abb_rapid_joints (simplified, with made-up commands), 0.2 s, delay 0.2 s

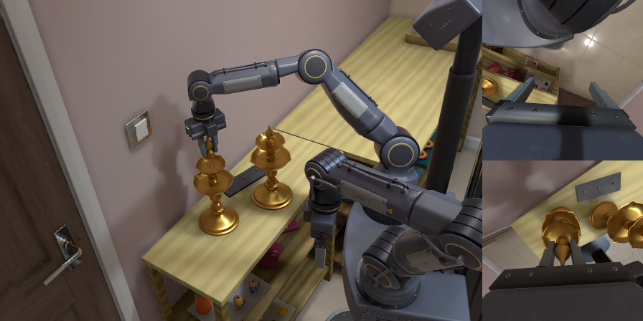R joints -10 48 11 52 -28 87 -113, 601 -126 1078, 0 -1 -100, -71 -70 0, 28. L joints -34 -20 -5 128 -19 83 34, 221 200 1101, 0 0 -100, 0 100 0, 110. Torso joints 540. Base. Camera 156 971 1970, 24 -74 -62, -97 -24 -7
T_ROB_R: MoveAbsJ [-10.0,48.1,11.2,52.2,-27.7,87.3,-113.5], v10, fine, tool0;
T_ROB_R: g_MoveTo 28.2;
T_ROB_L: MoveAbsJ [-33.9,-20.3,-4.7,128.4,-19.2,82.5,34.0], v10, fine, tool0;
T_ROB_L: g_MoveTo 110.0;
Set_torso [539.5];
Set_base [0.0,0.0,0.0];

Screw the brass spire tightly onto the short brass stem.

T_ROB_R: MoveAbsJ [-9.5,49.0,11.9,54.4,-28.2,84.6,-116.3], v50, fine, tool0;
T_ROB_R: g_MoveTo 0.5;
Set_base [0.1,0.0,0.0];
